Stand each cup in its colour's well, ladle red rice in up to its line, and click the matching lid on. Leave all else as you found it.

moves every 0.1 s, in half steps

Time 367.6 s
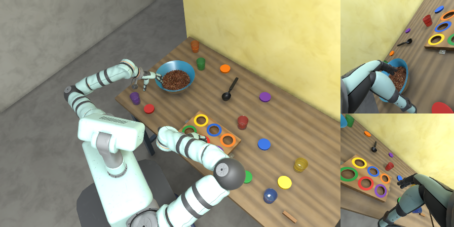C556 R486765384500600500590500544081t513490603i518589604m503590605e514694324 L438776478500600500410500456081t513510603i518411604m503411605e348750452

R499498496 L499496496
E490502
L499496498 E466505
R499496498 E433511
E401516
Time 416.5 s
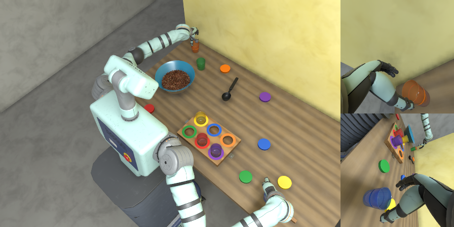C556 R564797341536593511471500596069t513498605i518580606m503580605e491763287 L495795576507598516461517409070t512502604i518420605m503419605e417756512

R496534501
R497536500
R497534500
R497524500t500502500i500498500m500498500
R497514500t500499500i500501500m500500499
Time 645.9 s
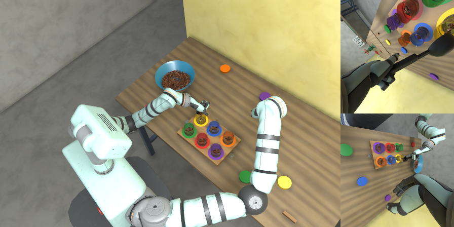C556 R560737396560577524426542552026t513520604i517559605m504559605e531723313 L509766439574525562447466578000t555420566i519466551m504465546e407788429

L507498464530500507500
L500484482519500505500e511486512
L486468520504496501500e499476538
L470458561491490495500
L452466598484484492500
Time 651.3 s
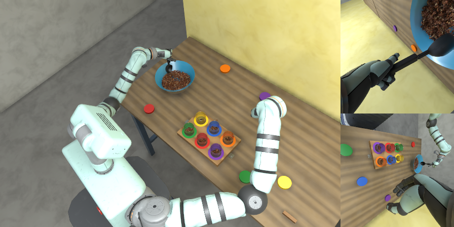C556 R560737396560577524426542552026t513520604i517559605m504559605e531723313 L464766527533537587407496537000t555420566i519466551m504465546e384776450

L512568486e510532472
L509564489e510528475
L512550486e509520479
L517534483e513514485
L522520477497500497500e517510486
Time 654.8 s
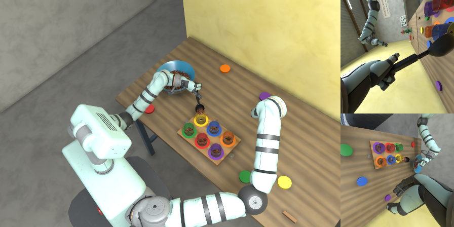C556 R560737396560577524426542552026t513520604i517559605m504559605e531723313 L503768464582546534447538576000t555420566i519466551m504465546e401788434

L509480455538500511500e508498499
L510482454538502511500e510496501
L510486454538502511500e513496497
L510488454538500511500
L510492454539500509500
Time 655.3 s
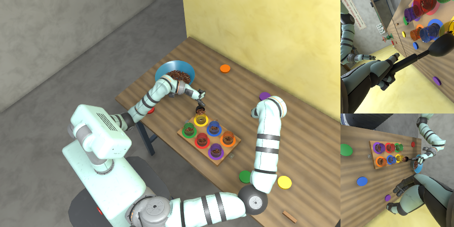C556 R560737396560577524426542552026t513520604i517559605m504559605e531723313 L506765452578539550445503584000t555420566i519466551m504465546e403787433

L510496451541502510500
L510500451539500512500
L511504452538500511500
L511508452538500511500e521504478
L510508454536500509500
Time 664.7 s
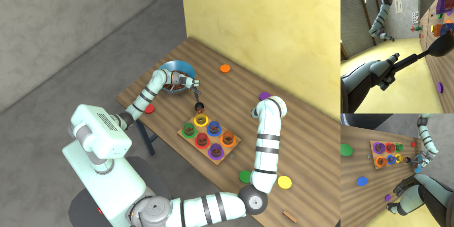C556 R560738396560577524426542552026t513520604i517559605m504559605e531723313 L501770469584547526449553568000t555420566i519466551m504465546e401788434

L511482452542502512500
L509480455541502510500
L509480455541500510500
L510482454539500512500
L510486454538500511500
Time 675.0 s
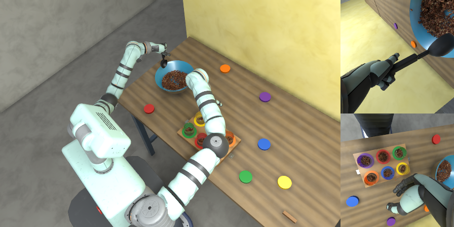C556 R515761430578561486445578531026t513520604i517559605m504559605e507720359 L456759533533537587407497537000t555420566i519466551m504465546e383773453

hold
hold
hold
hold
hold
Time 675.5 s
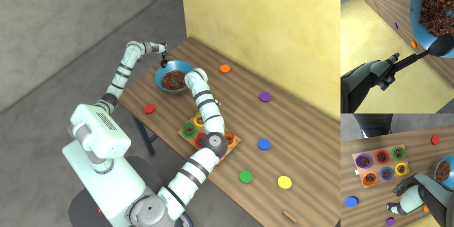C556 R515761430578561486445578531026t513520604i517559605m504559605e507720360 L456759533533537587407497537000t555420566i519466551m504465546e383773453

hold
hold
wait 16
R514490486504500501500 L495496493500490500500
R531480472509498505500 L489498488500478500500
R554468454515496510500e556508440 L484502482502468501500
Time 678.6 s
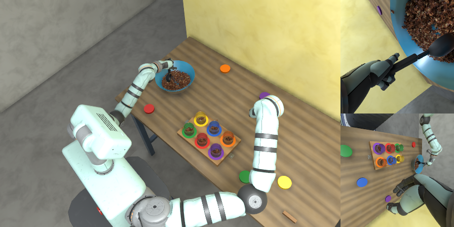C556 R559738396560577524426542552026t513520604i517559605m504559605e531723314 L459781526501536593400495503000t555420566i519466551m504465546e389789437

L544500482498500496500
L541496482498500493500
L538496482498500490500
L534498484495500488500
L529498487493500484500e527500486
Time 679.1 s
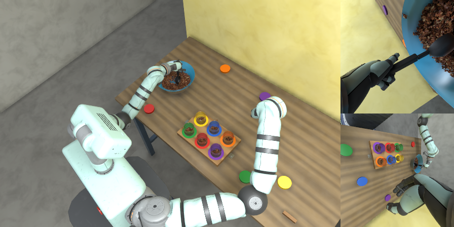C556 R560737396560576524426541553026t513520604i517559605m504559605e531723313 L470782522504539592400502503000t555420566i519466551m504465546e397789435

L515496492492500475500
L503494497490500471500
L492490501488500467500
L487480503489500470500
L492464501494500479500
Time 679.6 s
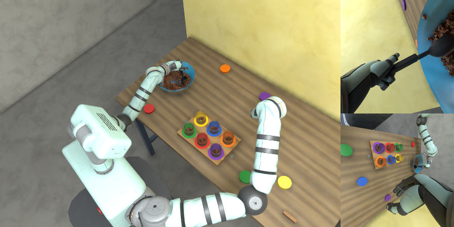C556 R560737396560576524426541553026t513520604i517559605m504559605e531723313 L471780521515545588404528502000t555420566i519466551m504465546e397790433

L497452500498500490500
L490444502498500496500
L476440506498500493500
L462448508494502482500e488494514
L458462507487506471500
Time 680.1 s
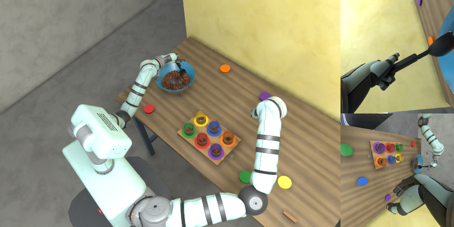C556 R560738396560576524426541553026t513520604i517559605m504559605e532723313 L467767523520547586407538501000t555420566i519466551m504465546e396788436

L475478490484516466500
L497494466483526467500
L523504444485538472500
L549512426487548478500e467498509
L564514413488554483500e488496508
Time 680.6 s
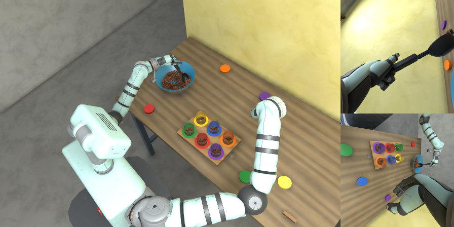C556 R560737396560576524426541553026t513520604i517559605m504559605e531723313 L471766511555549568424562517000t555420566i519466551m504465546e386789438

L574510405490556487500e509494505
L581508396494556492500e529492503
L589506387498556496500e546490502
L593506379498556499500e558488502
L594504375500556500500e568482499
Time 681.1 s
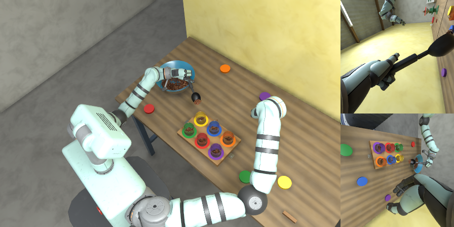C556 R560738396560576524426541553026t513520604i517559605m504559605e531723313 L494769482584547529445569548000t555420566i519466551m504465546e393787438

L596502369502556501500e576478496
L597502362500556500500
L593504357500556500500
L590502351502556501500
L582502352504552501500e591446485
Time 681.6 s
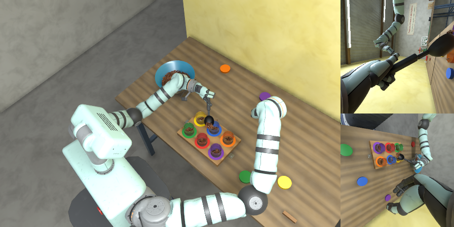C556 R560738396560576524426541553026t513520604i517559605m504559605e532723313 L520771444587547484476568569000t555420566i519466551m504465546e416780434

L570500360508548499500e586442481
L546498382519536495500
L521494403532522490500
L498486428541512485500e502498501
L484480445545504483500e481498526
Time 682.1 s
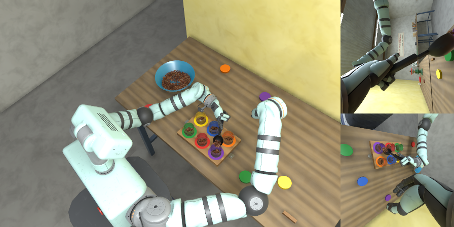C556 R560738395560576524426541553026t513520604i517559605m504559605e532723313 L531770413583547471501551586000t555420566i519466551m504465546e428773430

L477480452544502482500e476498529
L476480454541502482500e481500520
L477484452541500485500
L478486451543500483500
L478488451541502482500
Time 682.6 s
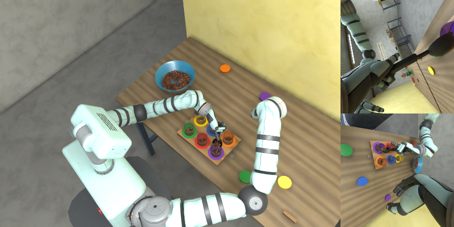C556 R560738396560576524426541553026t513520604i517559605m504559605e531723313 L526766401590541489507511599000t555420566i519466551m504465546e422774435

L476492451541502482500
L476498451540500484500
L476502451540500484500
L477508450540502484500
L477508452540502484500e501516480
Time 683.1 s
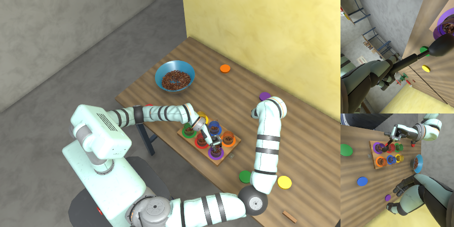C556 R560737396560576524426541553026t513520604i517559605m504559605e531723313 L520766388596527502506471596000t555420566i519466551m504465546e421776434

L480496465531500487500
L483482486520496491500
L481468529505490497500
L474460572493482499500
L464468608486474498500e450504541
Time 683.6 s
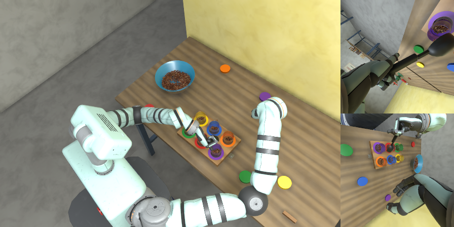C556 R560738395560576524426541553026t513520604i517559605m504559605e531723313 L515761391597520513496458591000t555420566i519466551m504465546e418776436

L454480633486468498500e428512539
L449486645487464497500e418512539
L447490648485464496500e415510533
L443494650485462496500e416508529
L441494652487462497500e420502524
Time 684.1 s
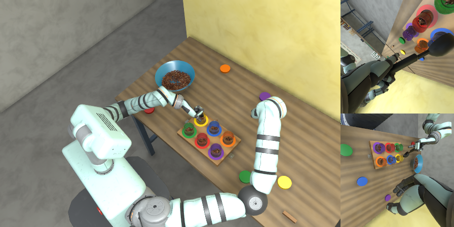C556 R560737396560576524426541553026t513520604i517559605m504559605e531723313 L502758431589521541466471590000t555420566i519466551m504465546e397779446

L441494652487462497500e427498519
L440496653487462497500e433496515
L436498655488460495500e440494513
L435496654488460495500e450490510
L434496654487462497500e460486511
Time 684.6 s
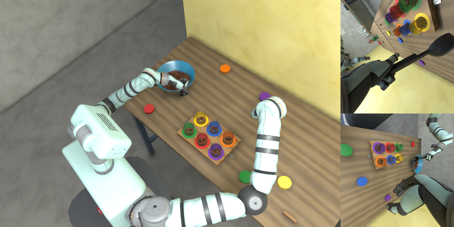C556 R560738396560576524426541553026t513520604i517559605m504559605e532723313 L485758474571525566436483575000t555420566i519466551m504465546e379777451

L432498654487462497500e470484511
L429500654487460497500e477484512
L429498651487460497500e488480514
L430498647487462497500e497476516
L433500637490464497500e504474517
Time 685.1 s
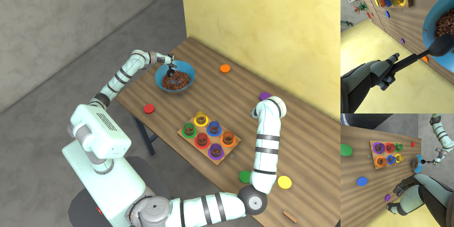C556 R560737396560576524426541553026t513520604i517559605m504559605e531723313 L465758516546534582414493551000t555420566i519466551m504465546e372771455

L444500607491472498500e508480515
L461498572494480498500
L479500535
L492498509500496500500
L498496499
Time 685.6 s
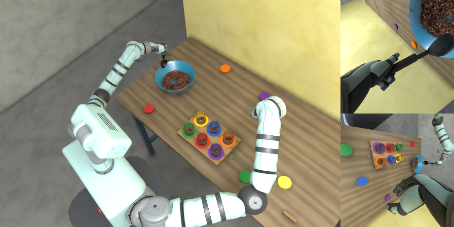C556 R560737396560576524426541553026t513520604i517559605m504559605e532723313 L456759533534537587407497538000t555420566i519466551m504465546e373767457

L500496497500498500500
hold
hold
hold
hold
hold
hold
hold
L500496497
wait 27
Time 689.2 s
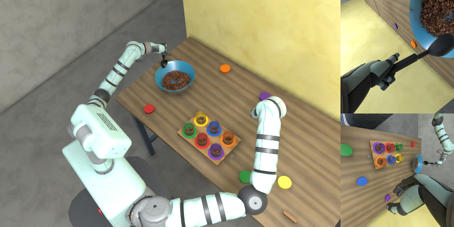C556 R560737396560576524426541553026t513520604i517559605m504559605e532723313 L456759533533537587407497537000t555420566i519466551m504465546e373767457

L491502482500492500500
L484512469500486500500
L483532465502484501500
L486554470502486501500
L498568477502492501500
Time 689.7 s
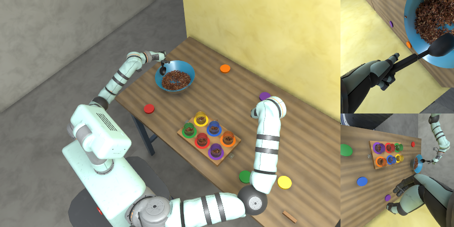C556 R560737396560576524426541553026t513520604i517559605m504559605e532723313 L453768527523537590404496526000t555420566i519466551m504465546e370775452

L510570485
L519560487e519528474
L525542482e527522481
L535524477500502500500e529514487
L540510476498504499500e532510496
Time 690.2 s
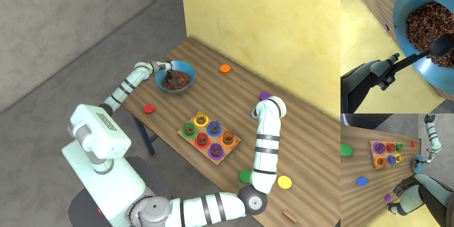C556 R560737396560576524426542553026t513520604i517559605m504559605e531723313 L460781522523536590404496526000t555420566i519466551m504465546e374782445

L545500477497506497500e534506497
L545498477497506495500
L544496479495506493500
L538498482492508491500
L531498487489510485500
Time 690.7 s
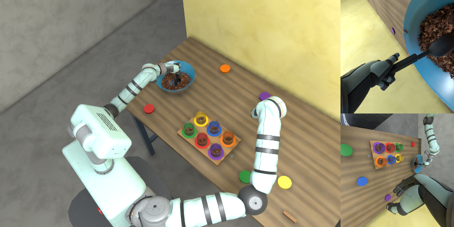C556 R560737396560576524426541553026t513520604i517559605m504559605e531723313 L472782517531539586406503533000t555420566i519466551m504465546e381783445

L524498494485510480500
L509492502481508473500
L498488509477506471500
L496476505482504477500
L500462497490500487500
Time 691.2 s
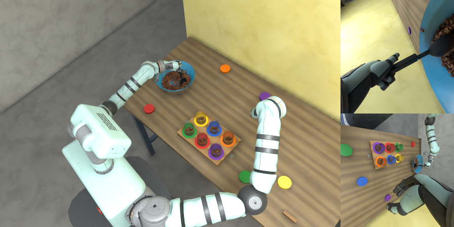C556 R560737396560576524426542553026t513520604i517559605m504559605e531723313 L475779518545545577411528535000t555420566i519466551m504465546e380780448

L508452491503500503500
L516444484516500518500e522486511
L514444483525500529500e527480515
L512450486527500533500
L506464492521500525500
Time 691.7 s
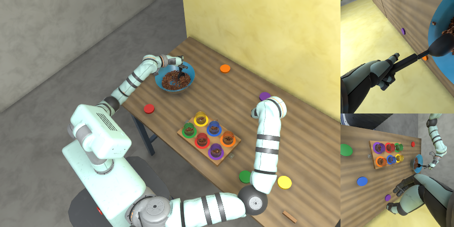C556 R560737396560576524426541553026t513520604i517559605m504559605e531723313 L478766515536539585408503538000t555420566i519466551m504465546e384776451

L500476497511500512500
L485480508495500493500
L473484519480500478500
L461488528470500464500
L456490531465500458500e477508496
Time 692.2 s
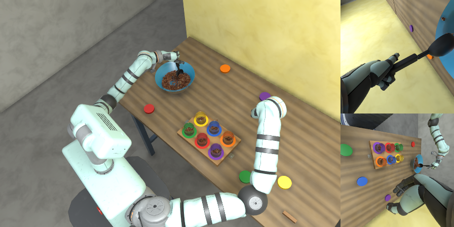C556 R560737396560576524426541553026t513520604i517559605m504559605e531723313 L472763520543544579410524536000t555420566i519466551m504465546e381774453

L464498522462504458500e486512491
L479504506464508459500
L505508473468518466500
L531512438473528473500
L556514408477538481500
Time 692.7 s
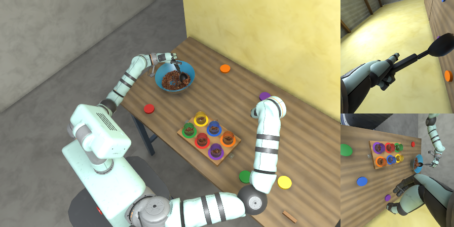C556 R560737396560576524426542553026t513520604i517559605m504559605e531723313 L474766513569548554429561536000t555420566i519466551m504465546e379779449

L571514390482544485500
L581510378488544490500
L588508370494544495500
L590506364497546497500
L590504361498546499500
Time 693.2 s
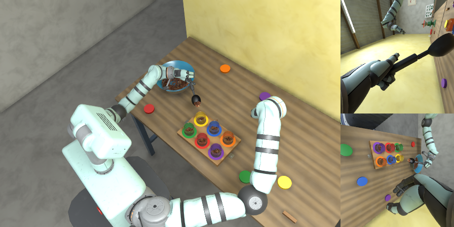C556 R560737396560576524426542553026t513520604i517559605m504559605e531723313 L497769478587546517453569555000t555420566i519466551m504465546e392783443

L591502357500544500500
L592502352502544501500
L589502350502544501500
L584502349502542501500
L573502356508538499500
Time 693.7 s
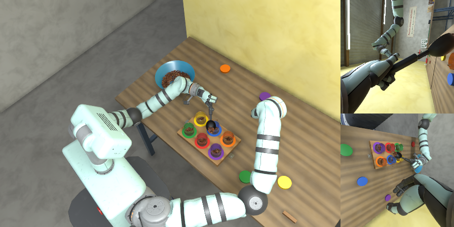C556 R560738396560576524426541553026t513520604i517559605m504559605e531723313 L522771437587546483478568570000t555420566i519466551m504465546e413781435

L558498368517534498500e564470483
L533492392529524496500e537476497
L511488418540512492500e512484505
L494482435546506489500e499490510
L485480446547502487500
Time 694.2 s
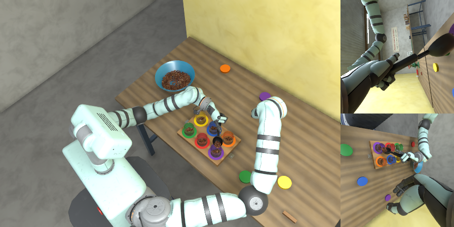C556 R560737396560576524426541553026t513520604i517559605m504559605e531723313 L528769412588546486493541591000t555420566i519466551m504465546e420777434

L483482449546500489500
L483482449546500489500
L484484448544502487500e500486516
L483488449544502487500
L482492446544500487500
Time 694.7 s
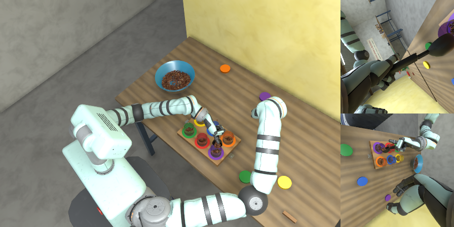C556 R560738396560576524426541553026t513520604i517559605m504559605e531723313 L524765399593537505495500600000t555420566i519466551m504465546e419775437

L482498446546500489500
L484504445546500489500
L484506445543500489500
L483504452539500491500
L484496466533500491500
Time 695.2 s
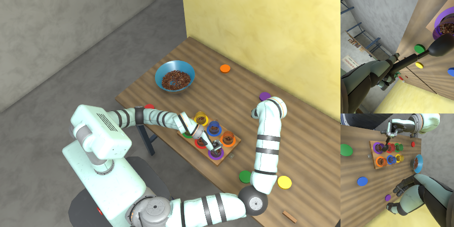C556 R560738395560576524426541553026t513520604i517559605m504559605e531723313 L520766385596523517493461592000t555420566i519466551m504465546e422776433

L483478499518496494500
L478464539503490497500e490496515
L468464585493482499500e465502533
L457472620487474497500e440506547
L448482644485468496500e419508550
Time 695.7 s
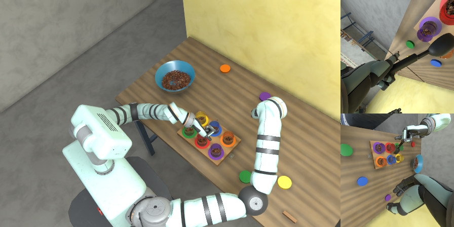C556 R560738396560576524426541553026t513520604i517559605m504559605e531723313 L512759405592521532477463590000t555420566i519466551m504465546e415776439

L442488654485466496500e410508545
L440492656485466496500e408506538
L439494658485464496500e411502532
L438494659488464495500e414496528
L435494659488464495500e420492522
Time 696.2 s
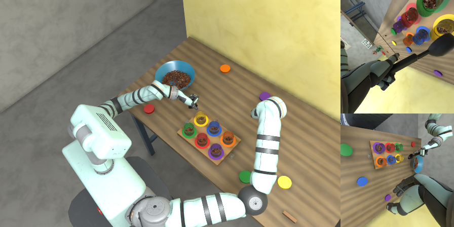C556 R560737396560576524426541553026t513520604i517559605m504559605e531723313 L496758449579523557448475582000t555420566i519466551m504465546e391776450

L432496660485464496500e426490517
L431496661485464496500e436486514
L429496660488462495500e446484512
L427498660488462495500e457482511
L427498660487464494500e467480512
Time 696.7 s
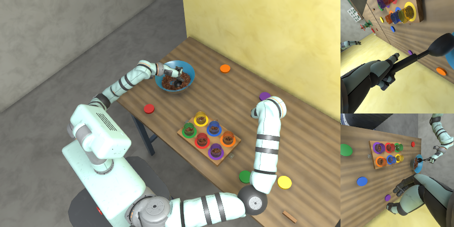C556 R560737396560576524426541553026t513520604i517559605m504559605e531723313 L477758493558529576424487563000t555420566i519466551m504465546e373772454

L425498659487464494500e478478513
L425498653488464495500e490476515
L428500643487466497500e500476516
L442498610490472497500e508478512
L459498575494480498500e511484509
